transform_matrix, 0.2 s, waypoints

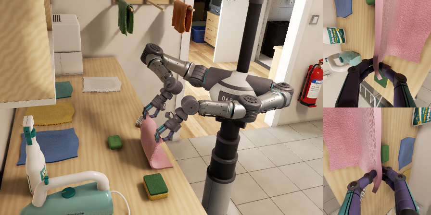R 321 -292 126, 44 -45 -78, 55 -55 62, 1, tips 0 -6 96, 8 7 97, -8 7 97. L 443 -171 126, 44 -44 -78, -55 55 -63, 2, tips 0 6 96, 8 -7 97, -8 -7 97. Camera 1260 206 740, -80 -37 -47, -45 89 6
right matrix: 0.709 0.552 0.438 0.321 0.705 -0.552 -0.445 -0.292 -0.004 0.625 -0.781 0.126; gripper: 0.001; thumb: 0.000 -0.006 0.096; index: 0.008 0.007 0.097; middle: -0.008 0.007 0.097
left matrix: -0.708 -0.551 0.442 0.443 -0.706 0.551 -0.445 -0.171 0.002 -0.627 -0.779 0.126; gripper: 0.002; thumb: 0.000 0.006 0.096; index: 0.008 -0.007 0.097; middle: -0.008 -0.007 0.097

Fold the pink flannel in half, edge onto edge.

right matrix: 0.709 0.545 0.448 0.324 0.706 -0.545 -0.453 -0.296 -0.003 0.637 -0.771 0.078; gripper: 0.000; thumb: 0.000 -0.004 0.095; index: 0.008 0.005 0.096; middle: -0.008 0.005 0.096
left matrix: -0.708 -0.542 0.453 0.447 -0.706 0.543 -0.454 -0.174 0.001 -0.641 -0.767 0.078; gripper: 0.000; thumb: 0.000 0.005 0.096; index: 0.008 -0.006 0.097; middle: -0.008 -0.006 0.096
